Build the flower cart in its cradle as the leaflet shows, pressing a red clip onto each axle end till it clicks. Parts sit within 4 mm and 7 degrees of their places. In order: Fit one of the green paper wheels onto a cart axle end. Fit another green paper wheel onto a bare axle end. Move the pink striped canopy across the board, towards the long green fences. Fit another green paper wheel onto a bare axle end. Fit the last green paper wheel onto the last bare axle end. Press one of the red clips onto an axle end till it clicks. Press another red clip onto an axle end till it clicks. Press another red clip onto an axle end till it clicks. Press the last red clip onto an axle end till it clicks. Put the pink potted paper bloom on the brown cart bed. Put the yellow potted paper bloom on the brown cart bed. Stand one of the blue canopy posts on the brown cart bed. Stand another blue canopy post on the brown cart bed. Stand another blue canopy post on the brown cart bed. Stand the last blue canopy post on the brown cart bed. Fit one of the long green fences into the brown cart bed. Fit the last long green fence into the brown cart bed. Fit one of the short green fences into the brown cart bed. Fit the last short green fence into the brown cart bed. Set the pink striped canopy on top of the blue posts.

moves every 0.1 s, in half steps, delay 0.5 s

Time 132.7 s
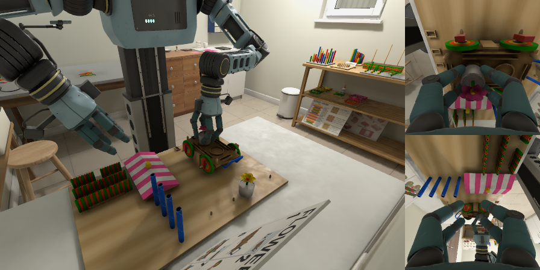C531 R452560349545586526444504583028t518478631i519522631m481522631r481478631e365496375 L502586396488599491559499419025t519521630i519480631m481481631r481520631e550533466

L516400477496536491500m500499500
L533410450491562483500
L549430427490584478500
L562456407490600473500
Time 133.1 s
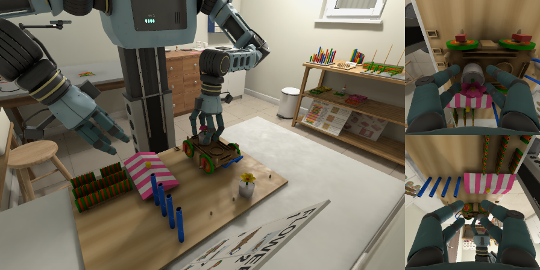C531 R452560348545586526444504583028t518478631i519522631m481522631r481478631e365496375 L502584396488599491559499419046t519532630i519469631m481469631r481531631e550532465

L570476397491606472500
L573494392492610470500
L576510391493610468500
L576528391494610467500
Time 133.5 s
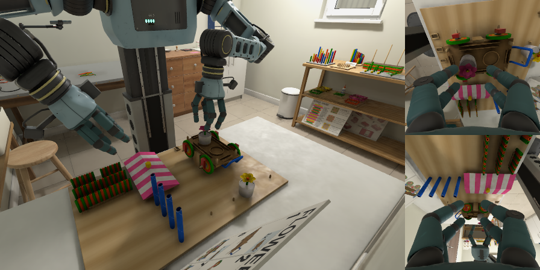C531 R452560349545586526444504583028t518478631i519522631m481522631r481478631e365496375 L504570392490599490546496411047t519532630i519468631m481468631r481532631e552526461

L574548395496608468500
L564578408497600468500
L552602426498588471500
L536604454498562478500
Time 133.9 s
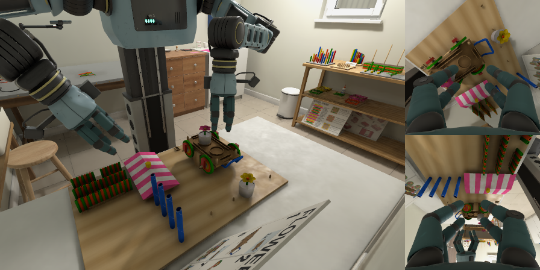C531 R452560348545586526444504583028t518478631i519522631m481522631r481478631e365496375 L514565377498599489493489401048t519532630i519468631m481468631r481532631e552516451

L521590475
L511562493497516494500
L504536500
L501518503
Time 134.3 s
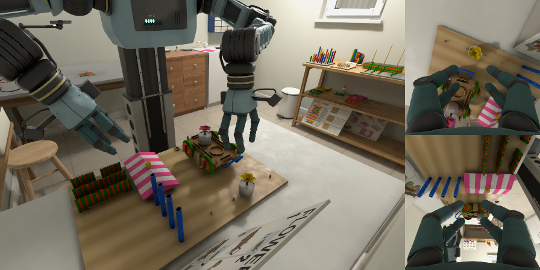C531 R452560348545586526444504583028t518478631i519522631m481522631r481478631e365496375 L525572360507599487439494421048t519532630i519468631m481468631r481532631e544510441

hold
hold
hold
hold
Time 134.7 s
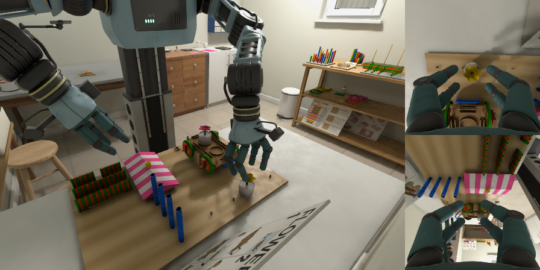C531 R452560348545586526444504583028t518478631i519522631m481522631r481478631e365496375 L529585354511598485420500440048t519532630i519468631m481468631r481532631e534513437

L501526503
L499550502
L499564502
L497560501
